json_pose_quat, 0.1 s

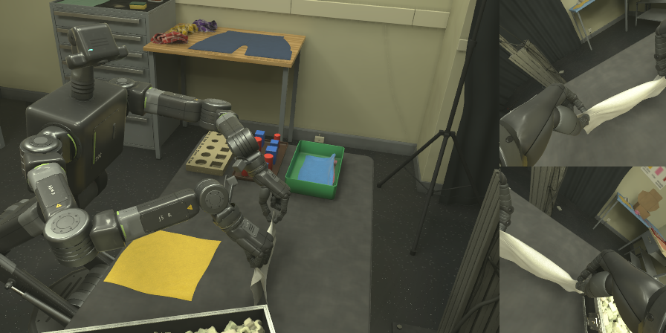R 650 -277 141, 1 6 -100, 100 -1 1, 0, tips 14 40 125, 16 54 126, 6 45 63, -10 43 56, -22 42 51. L 652 -89 140, 0 -20 -98, -100 1 -1, 0, tips 16 -41 122, 17 -56 123, 7 -45 63, -10 -43 56, -22 -42 51. Base. Camera 814 -1135 932, -19 84 -51, 97 24 4
{"right": {"position": [0.650, -0.277, 0.141], "rotation": [0.019, -0.711, -0.702, -0.025], "gripper": 0.000, "thumb": [0.014, 0.040, 0.125], "index": [0.016, 0.054, 0.126], "middle": [0.006, 0.045, 0.063], "ring": [-0.010, 0.043, 0.056], "little": [-0.022, 0.042, 0.051]}, "left": {"position": [0.652, -0.089, 0.140], "rotation": [0.070, 0.700, -0.706, 0.073], "gripper": 0.000, "thumb": [0.016, -0.041, 0.122], "index": [0.017, -0.056, 0.123], "middle": [0.007, -0.045, 0.063], "ring": [-0.010, -0.043, 0.056], "little": [-0.022, -0.042, 0.051]}, "base": [0.000, 0.000, 0.000]}

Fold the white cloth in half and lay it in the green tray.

{"right": {"position": [0.650, -0.269, 0.162], "rotation": [0.023, -0.711, -0.702, -0.034], "thumb": [0.016, 0.059, 0.119], "index": [0.019, 0.036, 0.119], "ring": [-0.010, 0.044, 0.055], "little": [-0.021, 0.041, 0.051]}, "left": {"position": [0.652, -0.081, 0.161], "rotation": [0.060, 0.701, -0.707, 0.069], "thumb": [0.016, -0.048, 0.120], "index": [0.018, -0.050, 0.121], "middle": [0.007, -0.045, 0.062], "ring": [-0.011, -0.042, 0.056]}}
